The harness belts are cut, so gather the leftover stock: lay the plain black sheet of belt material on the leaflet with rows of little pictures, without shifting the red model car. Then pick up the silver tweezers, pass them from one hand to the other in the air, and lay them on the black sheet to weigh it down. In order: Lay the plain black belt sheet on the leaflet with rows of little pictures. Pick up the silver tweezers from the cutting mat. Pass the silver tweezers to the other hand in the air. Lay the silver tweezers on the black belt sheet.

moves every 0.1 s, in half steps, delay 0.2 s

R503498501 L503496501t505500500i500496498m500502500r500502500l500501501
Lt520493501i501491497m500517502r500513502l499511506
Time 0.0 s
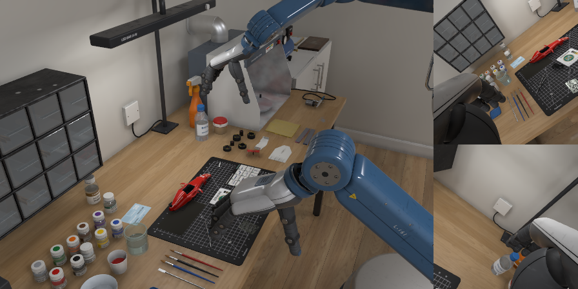C531 R506637570500600501411500545136t521485675i530648677m506649678r482650673l460647646e616555633 L523648408499600501589501455136t521515675i530352677m506351678r482350673l460353646e637648368

Lt517479503i502489495m499517501r498517503l495515507
L503498501t508462505i502485493m498514502r495518503l496515507
Lt499460502i501487494m499517499r495518501l497516506
Lt500457497m501517499r498518500l498516504
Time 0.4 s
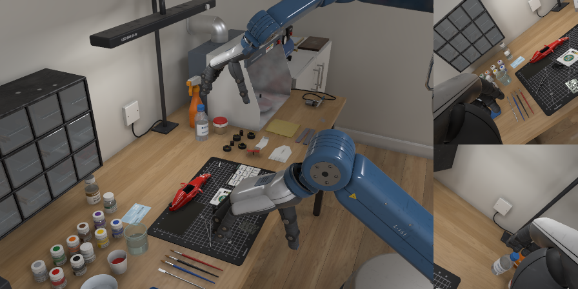C531 R505637570500600501411500545136t521485675i530648677m506649678r482650673l460647646e616555632 L523648407500600501589501455125t539501678i531341673m505367679r481365675l457368653e637648368

Lt502458492m502517498r500517499l498516504
Lt503460487m501516497r502517498l499516502
Lt503462482m501516496r502517498l501516501
Lt502465479m500516495r502516497l503515501
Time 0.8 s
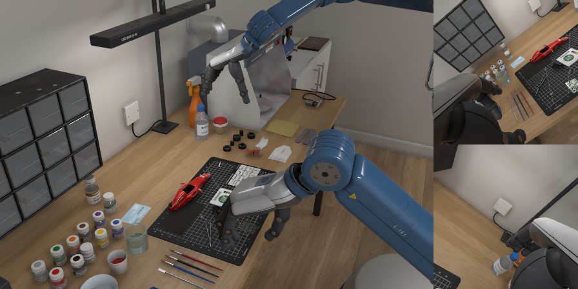C531 R505637570500600501411500545136t521485675i530648677m506649678r482650673l460647646e616555632 L523648407500600501589501455064t539444675i532330667m506388678r478388675l454388659e637648368

Lt502469477m500515494r502516496l505514499
Lt501475477m500515494r502516495l506514499
Lm501514493r502515494l506514498
Lm501514492r502515493l506514497
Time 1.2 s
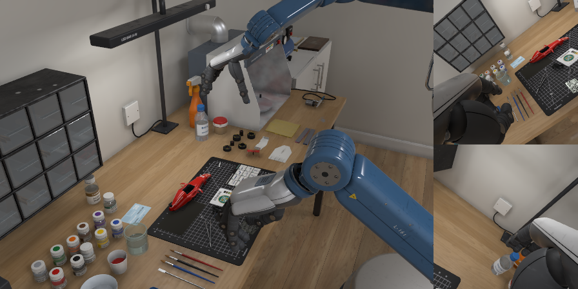C531 R505637570500600501411500545136t521485675i530648677m506649678r482650673l460647646e616555633 L523648407500600501589501455013t542404652i532330667m506407672r480408672l457407660e637648368

Lm500513492r502514493l505514496
Lt504500499m500513491r502514492l505514496
L504496502t505502501m500512491r502513491l505513495
L506494501t505503502m501511490r502512491l507508496
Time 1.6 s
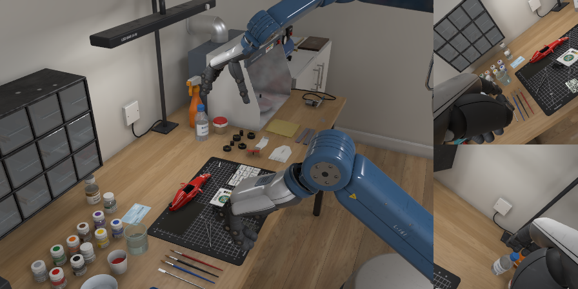C531 R505637570500600501411500545136t521485675i530648677m506649678r482650673l460647646e616555633 L523648407500600501589501455000t543389636i532330667m507428661r483431662l467427656e637648368

Lt506503502m500511490r502512490l508503497
Lt506503502m500510489r502511490l509503497
Lt506504502m500509489r501510489l509504497
Lt507505503m501509488r501510489l509505496
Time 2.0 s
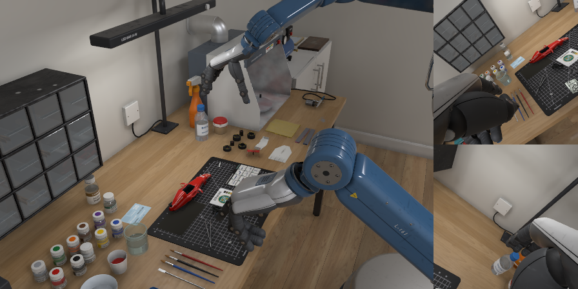C531 R505637570500600501411500545136t521485675i530648677m506649678r482650673l460647646e616555633 L523648408499600501589501455000t549392638i532330667m507442649r486445651l464435653e637648368

Rt501500500i500501500 Lt506502501m501508488r501509488
Rt529517504i501510496m500506499r500501500 Lt502497496m501507488r501508488l508503497
Rt571559493i504531484m500520496r499513496l498503498 Lt490494496m500505490r501505490l506503497
Rt581600467i506542474m500541489r497523491l493512492 Lt487495497m500502492r501503492l505503497
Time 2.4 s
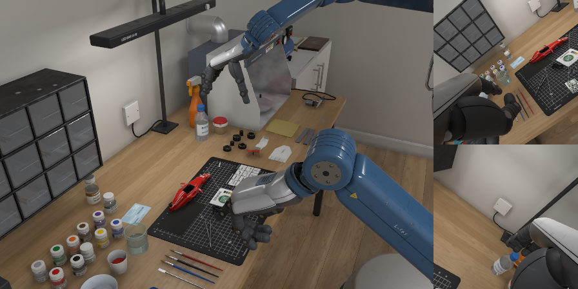C531 R505637570500600501411500545136t523485676i530648677m506649678r482650673l460647646e616555633 L523648408500600501589501455000t559396641i532330667m508455631r487460634l468441650e637648368

Rt543621440i507546462m501551477r494543476l487522482 Lt488497498m500500494r500501494l505502497
Rt489602440i504527475m501542473r495533480l487523479 Lt493498497m500499495r500500494l505502497
Rt470559465i502513486m500518485r496526479l491514485 Lm500499495r500500495l505502497
Rt479521489i500500499m500507493l496506493 Lm500499495r500500495l505503496
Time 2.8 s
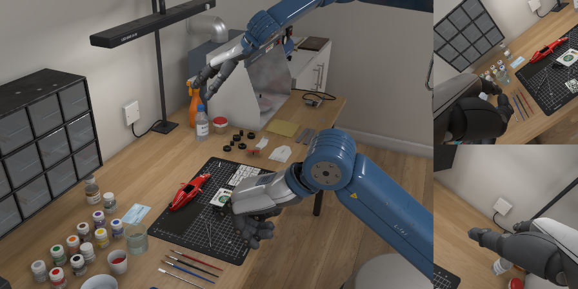C531 R505637570500600501411500545084t613586642i536689653m506693665r479678661l453659638e616555632 L523648408500600501589501455000t546390637i532330667m508458621r488464624l469445647e637648368

Rt495499504i502498502m500486512r499503497l498503496 Lt499499499m500498495r500499495
Rt492489515i503484513m500422531r502455527l500487510 Lm500498496r500499495l505502497
Rt483480521i504476518m501359495r508380518l509431521 Lm500498496r500499495l504500497
Rt469475519i503473517m501372432r510360455l521391485 Lm500498495r500499495l504500497
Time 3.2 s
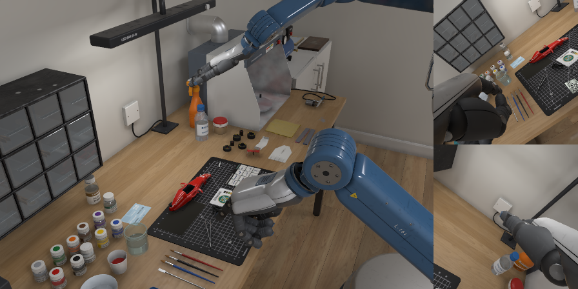C531 R506637570500600501411500545036t585641612i538694648m506702659r475700644l445668629e616555633 L523648408500600501589501455000t543388634i532330667m508456614r488463616l471450642e637648368

Rt472481510i502482509m501435415r508409417l521409439 Lm500498495r500499495l504500497
Rt483489503i501493503l519463435 Lm500498496r500498496l504500497
Rt493496502i500497500 Lm500497496r500498496l504500497
Rt498497501i500502498m500500496 Lm500497496r500498496l504500497
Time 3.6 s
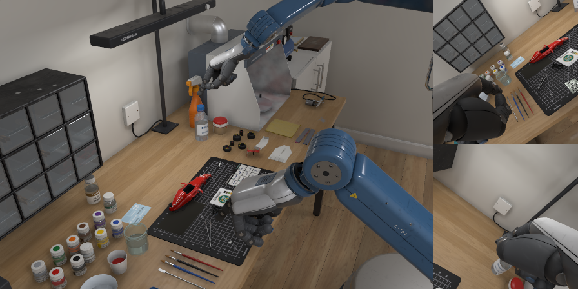C531 R506637570500600501411500545000t551615634i541657674m507557599r486551599l469553599e616555632 L523648408500600501589501455000t542388634i532330667m508453607r488461609l473452638e637648368

R503500498i500503498r500500497l500501494 L501500504m500498497r499498496l504500496
R505512485500498500500t500498499i501505497r499502494 L493512519r499498496l504500496
R507526467500494500500i501505497m500500499r500500497 L484524534501502502500r499498496l505500496
R506542451500492500500t499500500r500501498 L473538551r500497496l505501496
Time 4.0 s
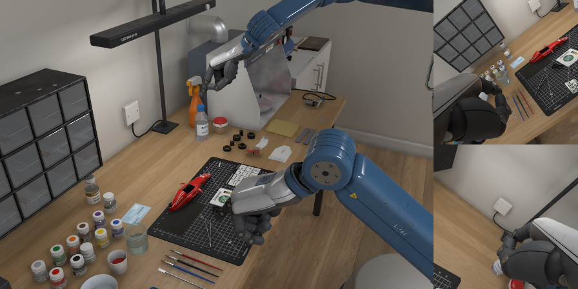C531 R506637570500600501411500545000t547611635i540651676m508557591r486551587l469552579e616555632 L523648408500600501589501455000t542388634i532330667m508450603r487458603l474453634e637648368

R506552439498492501500r500501499 L467546562501502504500r500497496l505501496
R508562428498490501500 L463556572501504504500r500497496l505500496
R510566424500488500500 L462560577502504506500l504500496
R511566421500488500500 L460560581l504500496
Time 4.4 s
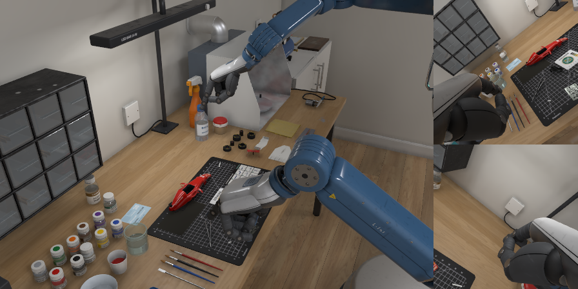C531 R506647559500600500408500540000t546611634i540651676m508557591r486553584l469553578e613559628 L517657418499600501589501454000t542388634i532330667m508450603r487455597l476455630e634650371

R509566422498490501500 L460560581502502506500l504500496e472530552
R510568424499490503500 L460560581502504506500l504500496e472530556
R509568425499492503500 L461564580503504505500l504500495
R509566425498494501500 L461564576503502505500l505500495
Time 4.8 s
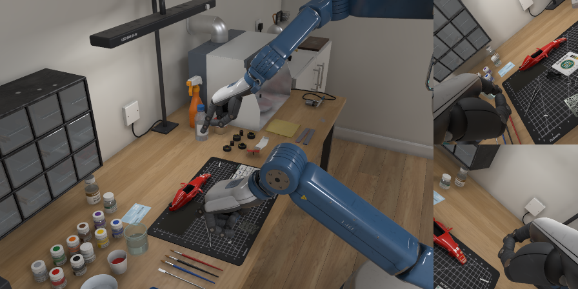C531 R508659545501600500406501533000t546611634i540651676m508557591r486553584l469553577e607567620 L509668432498600501588502452000t542388634i532330667m508450603r487453594l476455627e628655378

R508564431 L463564572l505500495
R509556440 L469556563l505500495
R509546451 L474546552l505500495
R506534465 L480534539l506500495
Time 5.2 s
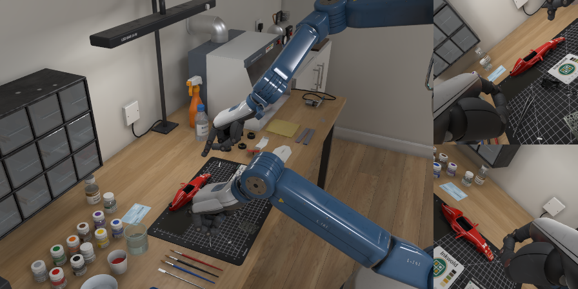C531 R509675528501600500404501529000t546611634i540651676m508557591r486553584l469553577e602577609 L499683449498600502587503450000t542388634i532330667m508450603r487453594l476455624e622659389

R505524475 L488524529l506500494
R503510486 L496512517501500504500
Ll506500494
R503498501 L503496501l506500494
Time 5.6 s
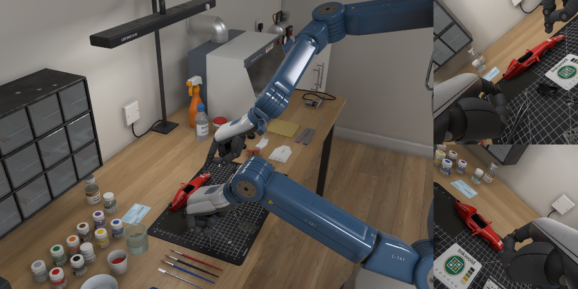C531 R510682521501600500404501529000t546611634i540651676m508557591r486553584l469553577e600582602 L495691456497600502587504451000t542388634i532330667m508450603r487453594l476456622e619662395

Ll506500494
Ll506500494
Ll506500494
R504496502 Ll506500494
Ll506500494
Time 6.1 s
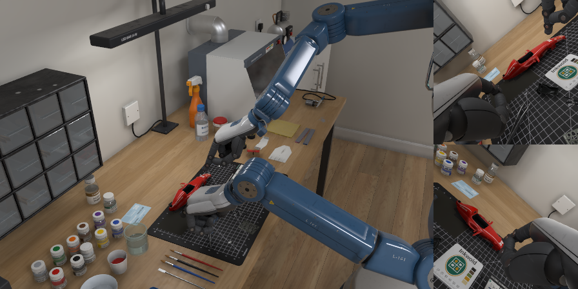C531 R510682521500600500404500529000t546611634i540651676m508557591r486553584l469553577e600583602 L495691456495600502587505451000t542388634i532330667m508450603r487453594l476456618e620662396

R504494502 Ll506500494
hold
Ll506500494
hold
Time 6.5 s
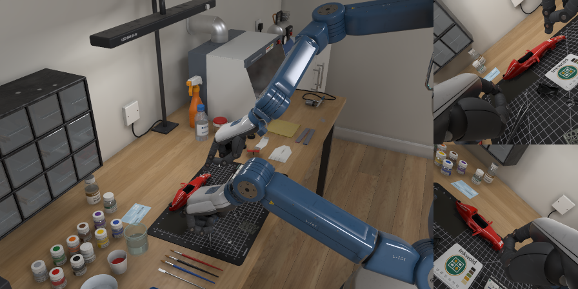C531 R510682521500600500404500529000t546611634i540651676m508557591r486553584l469553577e600583602 L495691456495600502587505451000t542388634i532330667m508450603r487453594l476456615e620662396

Ll505499495
R502502499 L500502500l505499495
R499512498 L499512498l505499495
R499518498 L498520497l505499494
R497520499 L498522497
R499516498 L499518498l505499494
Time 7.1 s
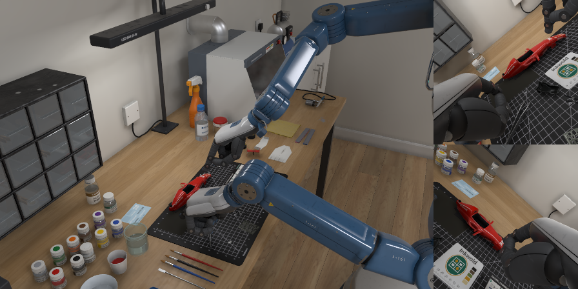C531 R510683521500600500404500529000t546611634i540651676m508557591r486553584l469553577e600583601 L494692456495600502587505451000t542388634i532330667m508450603r487453594l475457612e620663396

R502514499 L502516499
R503510501 L503512501l505499494
R501508502 L503510501
R501506502 L503506501l504499494
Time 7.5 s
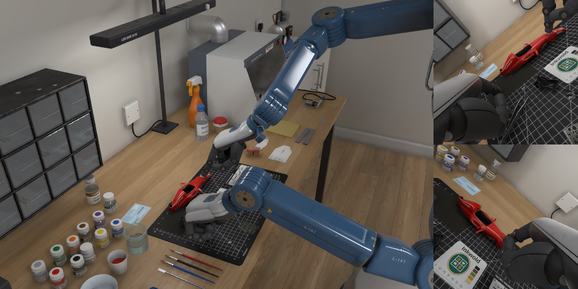C531 R509687521501600500404501529000t546611634i540651676m508557591r486553584l469553577e600586600 L494697455496600502587505451000t542388634i532330667m508450603r488452594l475457609e620663396

hold
Ri500505497 Ll504499495
Ri501505496 Ll504499495
Ri501506496 Ll503499495
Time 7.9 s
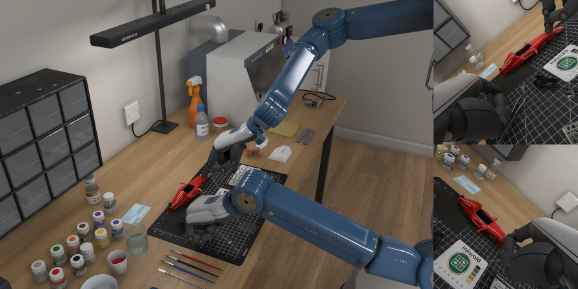C531 R509688521500600500404500529000t546611634i540651676m508557591r486553584l469553577e600587599 L494698455495600503587506451000t542388634i532330667m508450603r488452594l474457605e621663396

Ri501505496 Li501500500l503499495
R503500501i500502498 Ll503499495
R503502501 Li501498499l502499495
Ri500499501 Ll502499495
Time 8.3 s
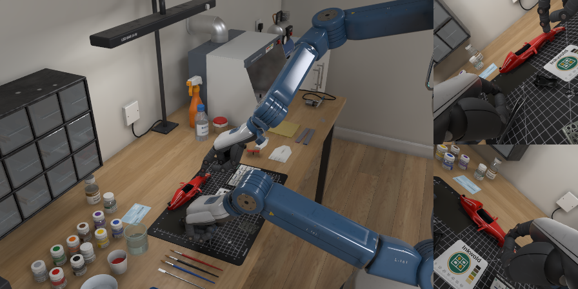C531 R509689521500600500404500529000t546611634i541657672m508557591r486553584l469553577e600587599 L494698455494600503587506451000t542388634i532330667m508450603r488453594l474456601e622663396

Ll501499495
Ri500499501 Li500501501l501499496
Ll501499496
Ri500499500 Ll501498496
L503502501l501498496
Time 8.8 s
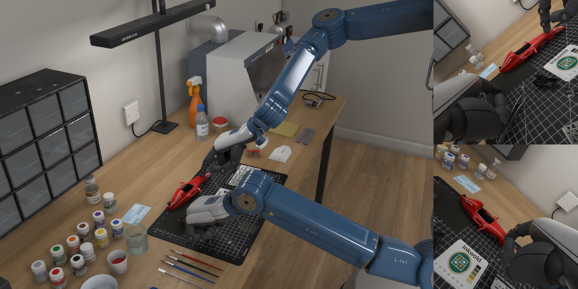C531 R509689521500600500404500529000t546611634i541657672m508557591r486553584l469553577e600587599 L494698455494600503587506451000t542388634i532329666m508450603r488453595l473455595e622663396

R503502501 Ll501498496
Ri501498500 Li500502501
R503502501
L503502501
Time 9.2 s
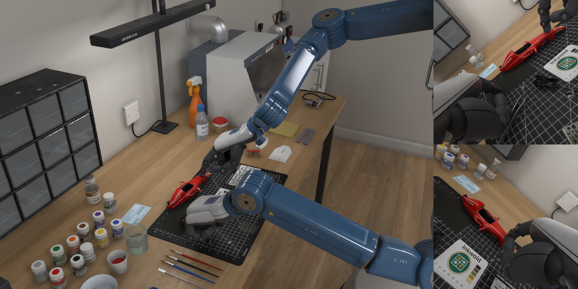C531 R509689521500600500404500529000t546611634i540657672m508557591r486553584l469553577e600587599 L493698455494600503587506451000t542388634i532329666m508450603r488453595l472453591e622663396

Ri501498501
Ri500497501 Li501504503
Li501507504
R504500499501498497500i501498501 L505504497i501508505
R503500498501496497500i501497502 L507506493i501507504
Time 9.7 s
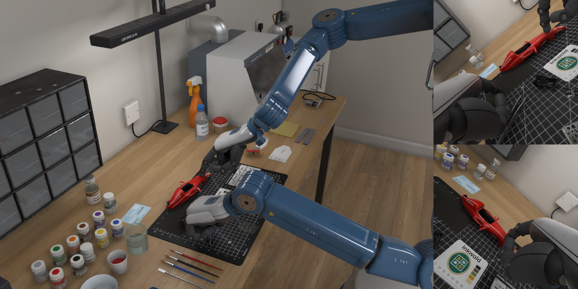C531 R509689521499600500404499529000t546611634i541656672m508557591r486553584l469553577e600587599 L494698455494600503587507451000t542388634i532329666m508450603r487453595l472453589e622663396

R505500497 L511508488i501504503
R507502496499494498500 L515506486i500505503e502502499
R507502496499494498500 L515506483i499500500
R506502498501494497500 L515506483i498494497
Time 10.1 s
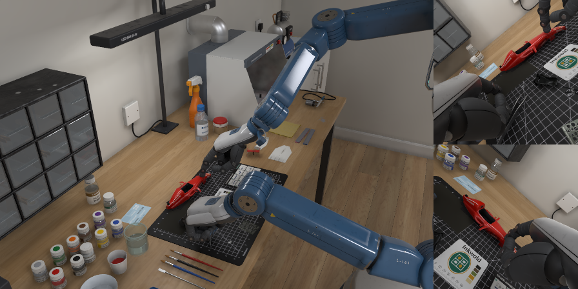C531 R509689521499600500404499528000t546611634i541656672m508557591r486553584l469553577e600587599 L494698454494600504587507451000t542388634i534329667m508450603r487453595l472453589e623663396

Ri500497501 Li496493496
R503500498 L506502494i495499499
Li498506504
Li500508505
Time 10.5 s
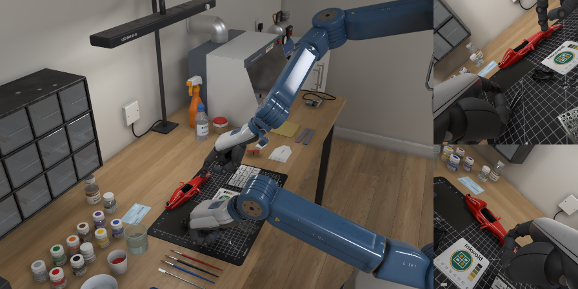C531 R509689520499600500403499525000t546611634i541657672m508557591r486553584l469553577e600587600 L496699452494600503587507450000t542388634i533323663m508450603r487453595l472453589e625664394

hold
L503502498
hold
hold
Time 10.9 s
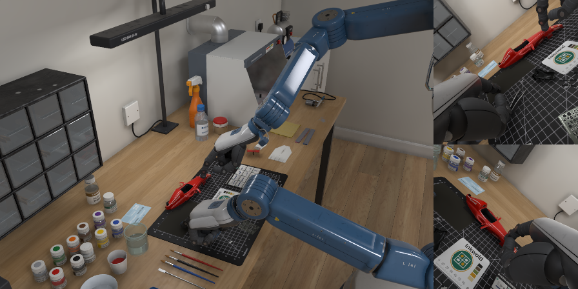C531 R509689520499600500403499525000t546611634i541656672m508557591r486553584l469553577e600587600 L496699452494600503587507450000t542388634i532325664m508450603r487453595l472453589e625663394

Ri500496501
hold
hold
hold
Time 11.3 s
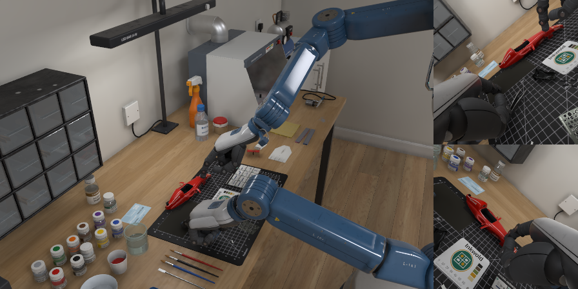C531 R509689520499600500403499525000t546611634i541656672m508557591r486553584l469553577e600587600 L496699452494600503587507451000t542388634i533326665m508450603r487453595l472453589e625663394

hold
Ri500497501
hold
hold
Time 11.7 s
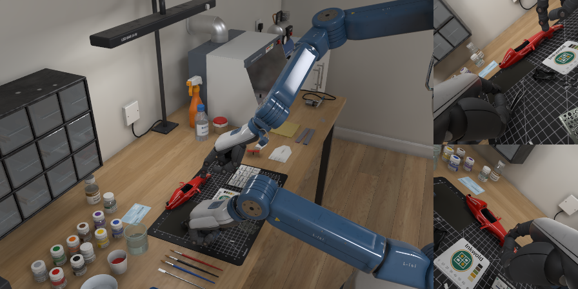C531 R509689520499600500403499525000t546611634i541656672m508557591r486553584l469553577e600587600 L496699452494600503587507451000t542388634i533326665m508450603r487453595l472453589e625663394

hold
hold
hold
hold
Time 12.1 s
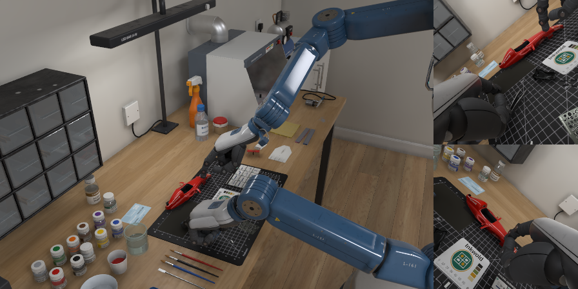C531 R509689520499600500403499525000t546611634i541656672m508557591r486553584l469553577e600587600 L496699452494600503587507451000t542388634i533326665m508450603r487453595l472453589e625663394

R503498501
L509504496
Ri500498501 L515506493
L518506491
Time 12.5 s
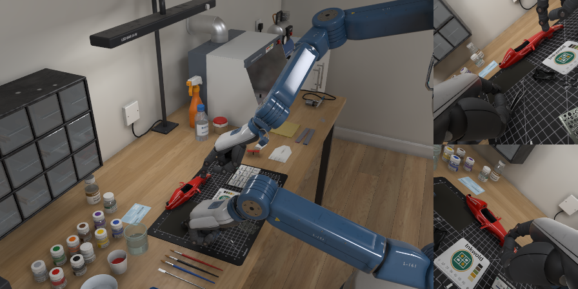C531 R509689520499600500403499525000t546611634i541655672m508557591r486553584l469553577e600587600 L496699452494600503587507451000t542388634i533326665m508450603r487453595l472453589e625663394

L517504489
hold
hold
hold
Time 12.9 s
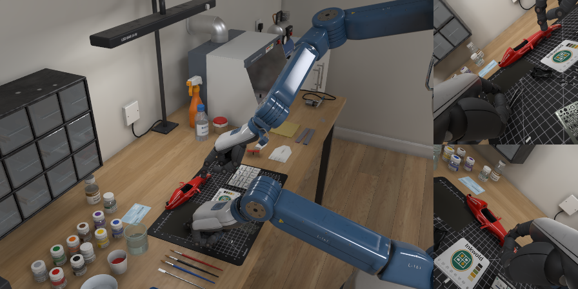C531 R509689520499600500403499525000t546611634i541655673m508557591r486553584l469553577e600587600 L498699451493600504587507451000t542388634i533326665m508450603r487453595l472453589e628663393

Ri500499500 L506504498
hold
hold
R503496501
R503492501
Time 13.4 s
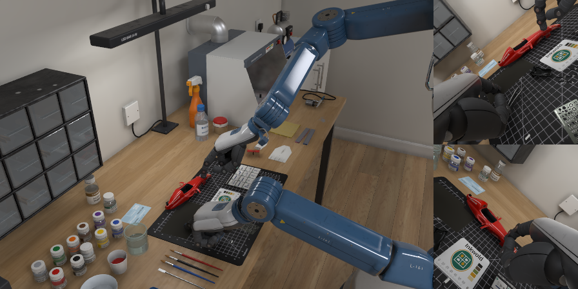C531 R509689520499600500403499525000t546611634i541655672m508557591r486553584l469553577e600587600 L498699450493600504587507451000t542388634i533326665m508450603r487453595l472453589e628663393

R502490499 L507504496
R502490499i500501500 L512504492
L515504490
L517504489
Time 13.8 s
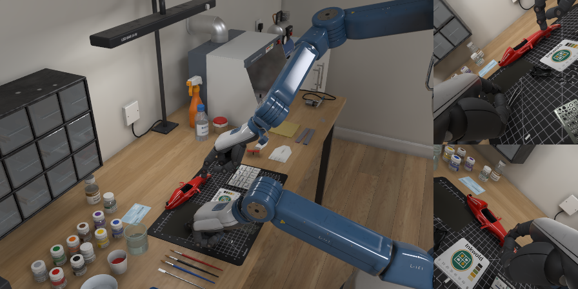C531 R510688520500600500403500525000t546611634i541655673m508557591r486553584l469553577e600586600 L499699450493600504587507451000t542388634i533326665m508450603r487453595l472453589e628663393

L513504491
hold
L506504498
hold
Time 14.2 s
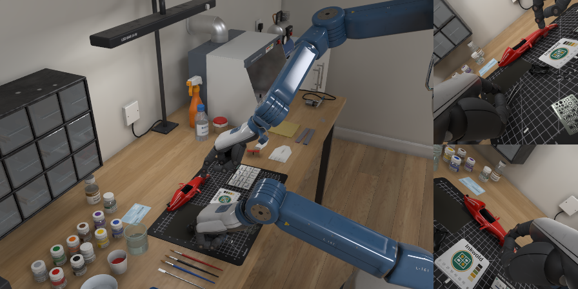C531 R510688520500600500403500525000t546611634i541656672m508557591r486553584l469553577e600586600 L501699448493600504587507451000t542388634i533326665m508450603r487453595l472453589e630663391

hold
R497494502 L508504497
R491490501 L509504496
R484490501 L509504496
R484494501 L509504496
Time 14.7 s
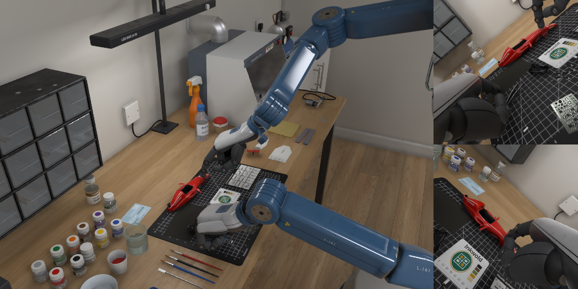C531 R509688520500600500403500525000t546611634i541656672m508557591r486553584l469553577e600586600 L501699448494600504587507451000t542388634i532326665m508450603r487453595l472453589e631663391

R491500501
R498504501
R503506501
R503504501
